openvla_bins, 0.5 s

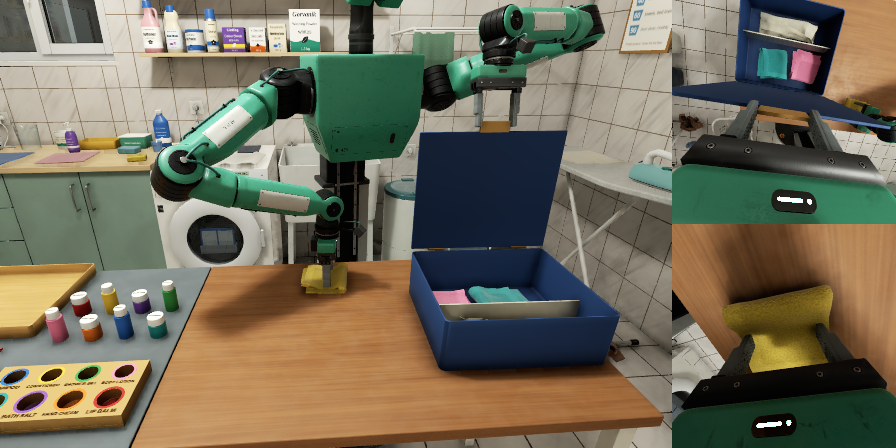R -23 141 1118, 0 92 39, -6 39 -92, 85. L 369 -237 913, 1 99 16, -100 2 -4, 70. Base. Camera 1391, 0 -92 -39

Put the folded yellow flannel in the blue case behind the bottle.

128 130 128 128 128 128 186 128 128 128 128 128 128 150 128 128 128
